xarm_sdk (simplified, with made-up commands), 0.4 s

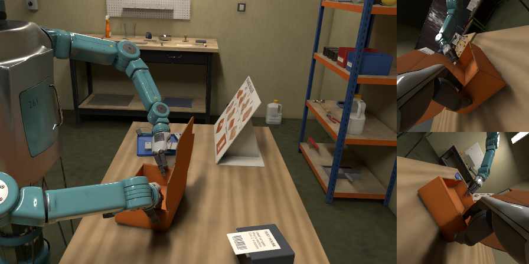R 487 -145 59, 25 27 -93, -3 96 27, 17, tips 15 25 124, 16 69 125, 7 43 74. L 481 90 59, 26 -26 -93, -2 96 -27, 5, tips 15 -30 125, 16 -54 126, 7 -45 62. Base. Camera 596 -995 657, 0 93 -38, 100 2 4
right.set_servo_cartesian([487.5, -144.9, 58.8, 163.9, 14.2, 177.5])
right.set_gripper_position(146)
right.move_thumb(15.1, 24.5, 124.0)
right.move_index(15.5, 68.9, 125.4)
right.move_middle(6.6, 43.2, 73.8)
left.set_servo_cartesian([481.0, 90.4, 58.6, -163.6, 14.0, -174.6])
left.set_gripper_position(41)
left.move_thumb(15.5, -30.0, 124.6)
left.move_index(16.3, -54.0, 126.2)
left.move_middle(6.6, -45.4, 62.4)
base.move(0.0, 0.0, 0.0)

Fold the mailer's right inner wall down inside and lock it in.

right.set_servo_cartesian([487.1, -144.2, 103.7, 171.5, 13.9, 177.3])
right.set_gripper_position(147)
right.move_thumb(15.0, 24.7, 124.0)
right.move_index(15.8, 68.4, 124.5)
right.move_middle(6.5, 42.7, 73.3)
left.set_servo_cartesian([481.1, 88.9, 104.2, -171.3, 14.1, -174.6])
left.set_gripper_position(197)
left.move_thumb(15.5, -21.4, 123.6)
left.move_index(15.4, -70.8, 124.5)
left.move_middle(6.6, -44.1, 71.1)
